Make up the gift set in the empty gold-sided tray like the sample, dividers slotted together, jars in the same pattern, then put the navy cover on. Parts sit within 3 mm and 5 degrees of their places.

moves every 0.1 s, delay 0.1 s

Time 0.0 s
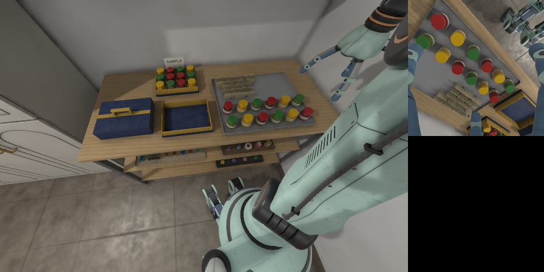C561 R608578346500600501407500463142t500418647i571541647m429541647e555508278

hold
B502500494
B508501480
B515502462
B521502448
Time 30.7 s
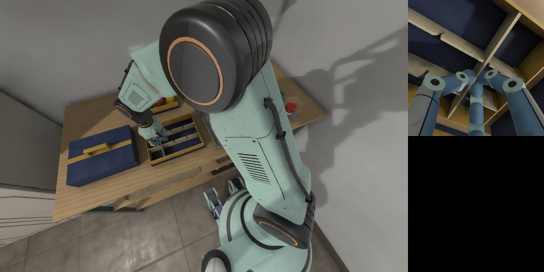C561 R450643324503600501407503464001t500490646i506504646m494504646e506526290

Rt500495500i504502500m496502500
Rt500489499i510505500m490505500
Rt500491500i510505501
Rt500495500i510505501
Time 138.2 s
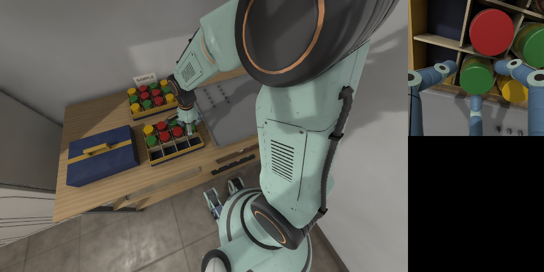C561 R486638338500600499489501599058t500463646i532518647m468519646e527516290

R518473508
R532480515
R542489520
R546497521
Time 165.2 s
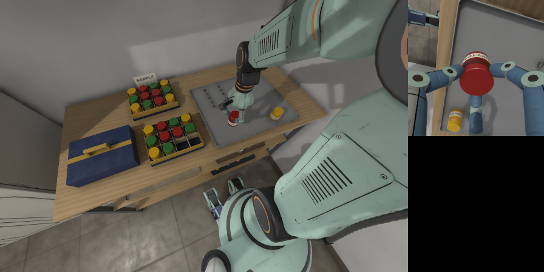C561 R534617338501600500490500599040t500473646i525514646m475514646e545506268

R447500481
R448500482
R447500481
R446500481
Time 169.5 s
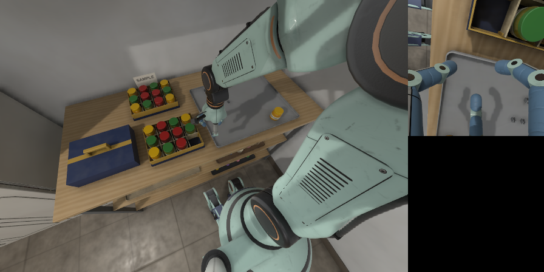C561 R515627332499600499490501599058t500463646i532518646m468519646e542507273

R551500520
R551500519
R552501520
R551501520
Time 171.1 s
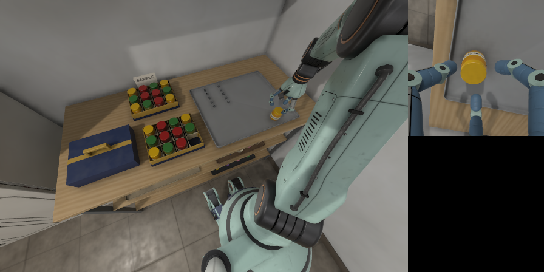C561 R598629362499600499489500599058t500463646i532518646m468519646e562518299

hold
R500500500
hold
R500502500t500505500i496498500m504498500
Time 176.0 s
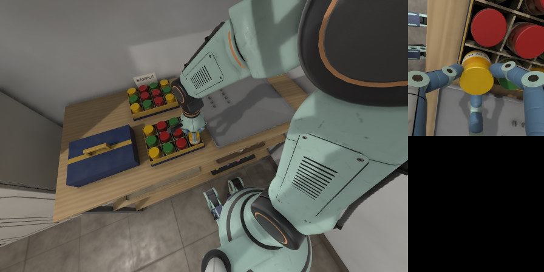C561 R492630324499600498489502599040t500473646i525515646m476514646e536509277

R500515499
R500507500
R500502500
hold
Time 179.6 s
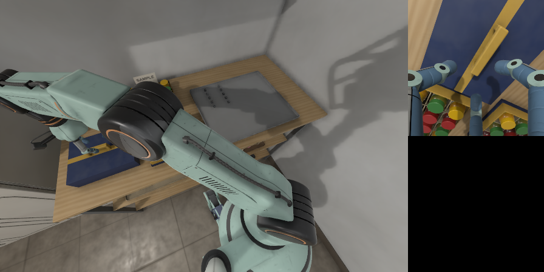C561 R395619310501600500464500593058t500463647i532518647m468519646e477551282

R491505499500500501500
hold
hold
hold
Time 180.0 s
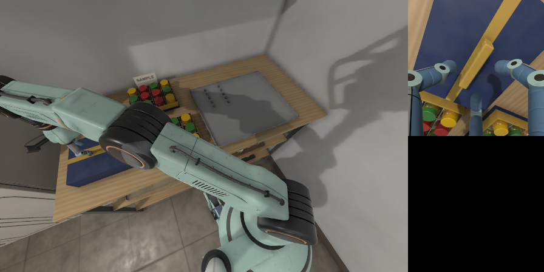C561 R390622309500600500464500593058t500463647i532518647m468519646e472559281

R501511499t500502500i497499500m502498500
R501520498499500501500t500509498i489494497m510494497
R501519499t500503499i496498499m504498499
R500512500t500510497i488493496m512493496
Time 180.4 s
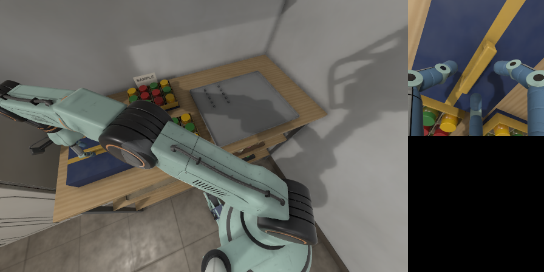C561 R390626309500600500464500593052t500465646i529517646m471517646e473558282

R500506500t500498501i503502502m497502502
Ri504502502
hold
hold
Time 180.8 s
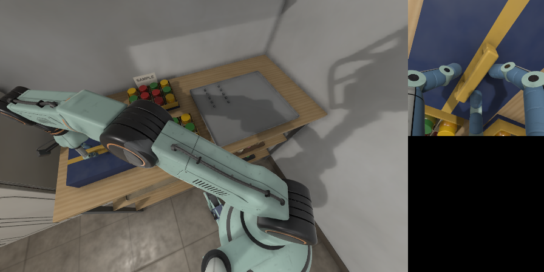C561 R390629309499600499464500593045t500469646i525515646m474515646e473558282

Rt500509501i494496501m506496501
Rt500506503i494496501m506496501
Rt500506502i493496500m507496500
Rt500506502i494496499m507496499
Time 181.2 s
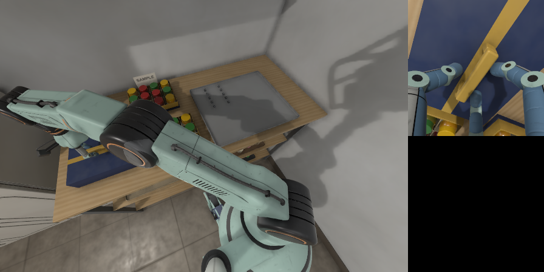C561 R390629309499600499464500593040t500473648i524514648m475514648e473558282

Rt500509500m505497499
Rt500510499
Rt500512498
Rt500512498
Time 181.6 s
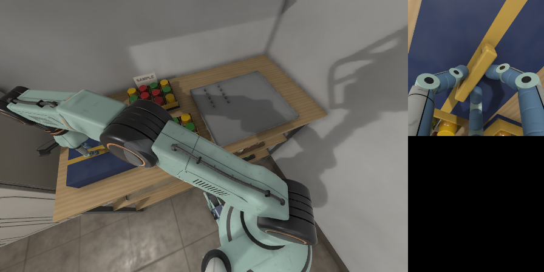C561 R390629309499600499464500593026t500481649i519511647m481511647e473558282

Rt500512497i498499499
Rt500514496i497497499m502497499
Rt500517493i496494499m502494499
Rt500519491i495490498m502490498
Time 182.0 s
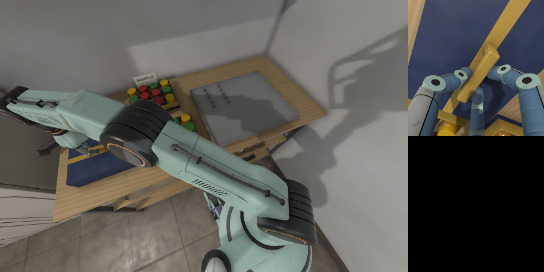C561 R390629309499600499464500593024t500486649i519514647m481514647e473558282

R500499500t500521489i495486497m503487497
R500491500t500520488i494485495m505486495
R500480500
R500470500
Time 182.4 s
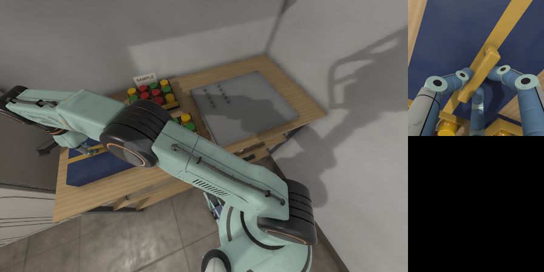C561 R390628309499600499464500593023t500488649i518514648m481514647e473558282

R501463500
R510461503
R521464507
R535478511
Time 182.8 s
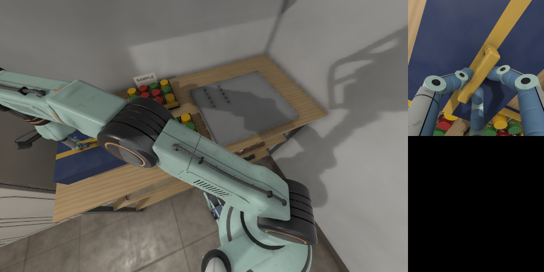C561 R392613309499600499464500593023t500487649i518514647m482513647e475554281

R546492514
R551498516
R550499515
R550500515
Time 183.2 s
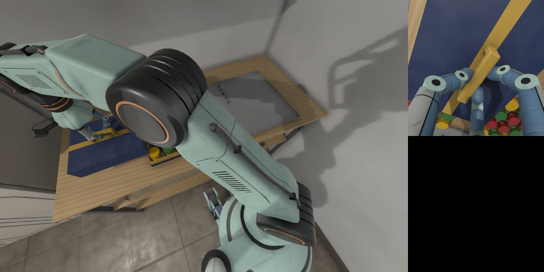C561 R410608315499600499464500593023t500487649i518514647m482513647e491535283

R551500515
R551499515500500499500
R550499515
R551499516
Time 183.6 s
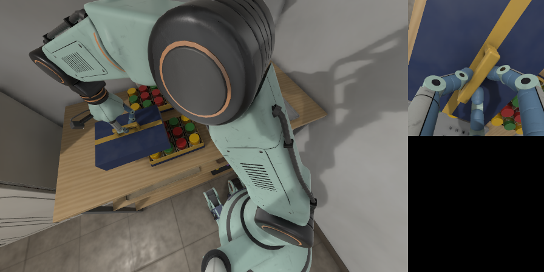C561 R429608320499600499464500593023t500487649i518514647m482513647e507522284

R550499516
R547499515
R543500513
R535504511
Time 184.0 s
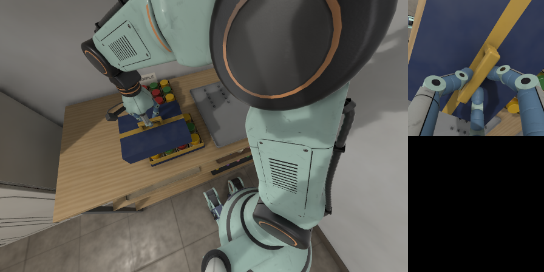C561 R453608327499600500464500593023t500487649i518514647m482513647e521515282

R525507508
R513505504
hold
hold
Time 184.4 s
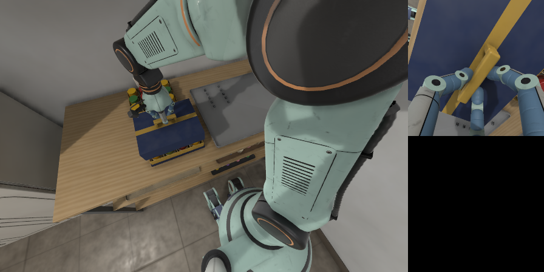C561 R465610330499600500464500593023t500487649i518514647m482513647e527513281

hold
R500504498500500501500
R501509497500499502500
R501513498
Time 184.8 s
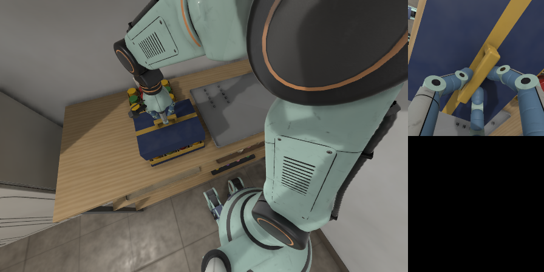C561 R465611330499600500464500593023t500487649i518514647m482513647e527513281

R500516499
R500516500
R500515500
R500515500
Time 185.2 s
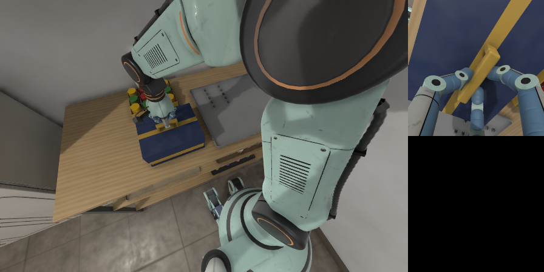C561 R465616330498600500463499593023t500487649i518514647m482513647e526514282

R500516499
R500515499
R500512500
R500508500
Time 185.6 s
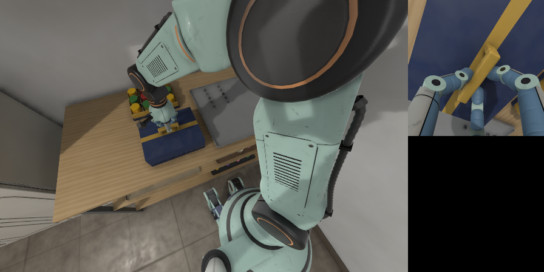C561 R465624329498600500463500593023t500487649i518514647m482513647e523515284

R500504500
R500501500
hold
R500500500
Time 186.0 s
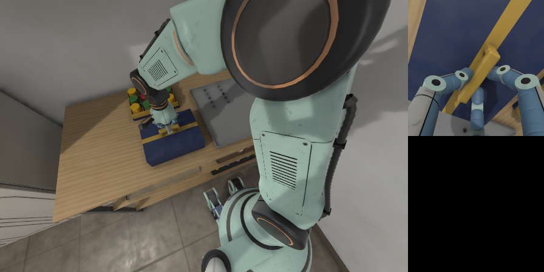C561 R465626330498600500463499593023t500487649i518514647m482513647e522516285

hold
Rt500516492i496490497m504490497
Rt500505498i499496499m501497499
Rt500499500i501500500m499500500
Rt500497500i503501500m497501500
Rt500495499i505502500m495502500
Rt500481498i515506499m484507500
Rt500475497i522509498m478510499
Rt500481498i514506499m485506499
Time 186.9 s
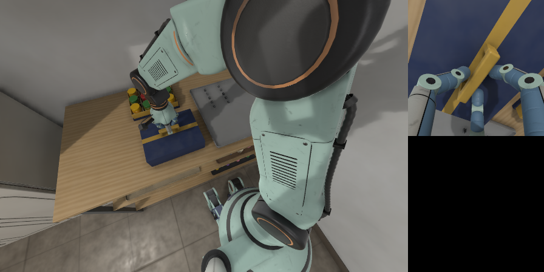C561 R465626330498600500463499593036t500479648i524516647m476516647e522516285

Rt500492499i504501500m496501500
Ri496497500m504497500
Rt500501500
hold
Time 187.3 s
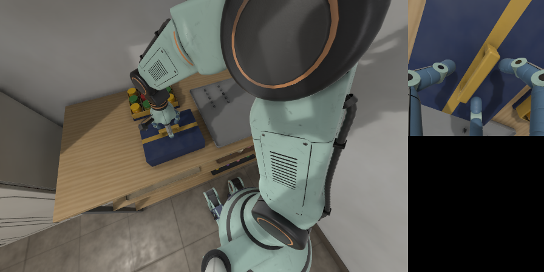C561 R465626330498600500463499593067t500461646i536522647m463522647e522516285

R500499500
R500491500m501499500
R500480500
R500466500
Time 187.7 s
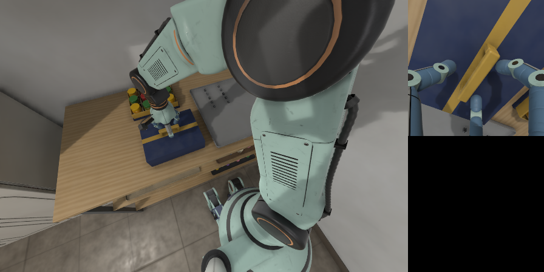C561 R465625330498600500463499593061t500462646i533519646m466520647e523515284

R500457500
R500457500
R500463500
R500478500
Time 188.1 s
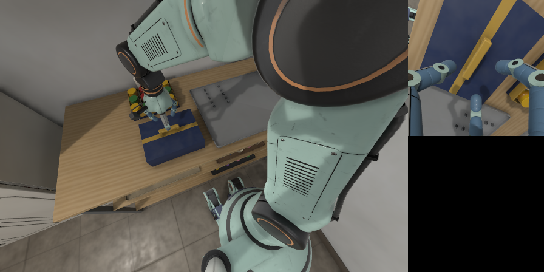C561 R465608330497600500463499593060t500462646i533519646m467519647e528512280

hold
R500500501
hold
hold
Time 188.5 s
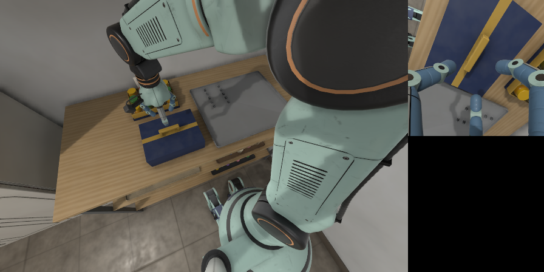C561 R465603330498600500463499593060t500462646i533519646m467519647e530511279

hold
hold
hold
hold
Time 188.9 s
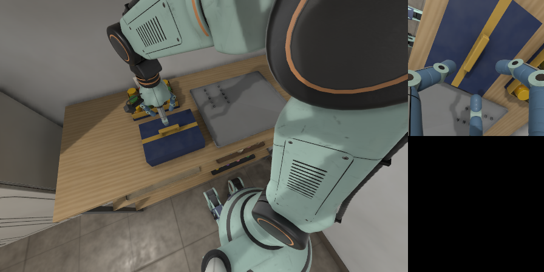C561 R465603330498600500463499593060t500462646i533519646m467519647e530511279

hold
hold
hold
hold
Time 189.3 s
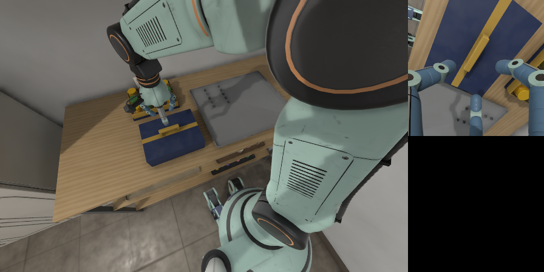C561 R465603330498600500463499593060t500462646i533519646m467519647e530511279

done
